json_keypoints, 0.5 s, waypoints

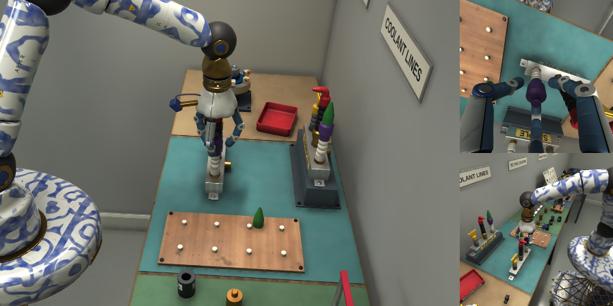R 440 278 131, 1 0 -100, 9 100 0, 46, tips 0 -32 146, 27 16 146, -26 15 146. Base. Camera 573 -573 760, -9 79 -61, 99 15 4
{"arm": {"points": [438.5, 277.9, 251.2, 436.6, 244.7, 131.2, 442.5, 310.4, 131.1], "thumb": [0.0, -31.5, 145.7], "index": [26.6, 15.8, 145.9], "middle": [-26.5, 15.2, 145.7]}, "base": [0.0, 0.0, 0.000]}

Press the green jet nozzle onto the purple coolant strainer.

{"arm": {"points": [440.8, 274.5, 273.0, 437.8, 239.3, 153.0, 444.7, 309.9, 153.1], "thumb": [0.0, -33.7, 146.0], "index": [29.2, 16.4, 146.4], "middle": [-28.4, 16.8, 146.3]}, "base": [-0.1, -0.1, 0.000]}
